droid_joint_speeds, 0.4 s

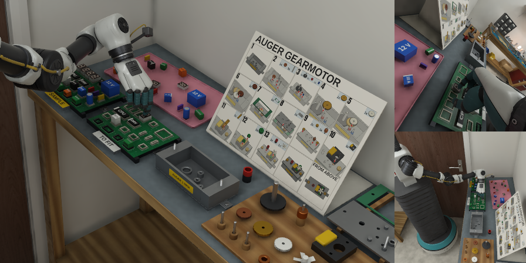R joints 45 7 39 -27 -104 120, 506 -398 45, -1 -1 -100, -61 -79 1, 15, tips 15 26 124, 16 68 126, 6 44 74, -10 40 66, -21 39 59. Torso joints 447. Base. Camera -936 -801 1039, 80 13 -58, 21 -98 6

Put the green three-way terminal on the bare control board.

[-0.50, 0.19, 1.06, -0.02, -0.08, -0.89, 0.89, 0.000, 0.008, 0.000, -0.002, -0.008, -0.003, 0.000, 0.000, 0.000, 0.000, 0.000, 0.000, 0.000, 0.000, 0.000, 0.001, 0.000, 0.000, 0.000]
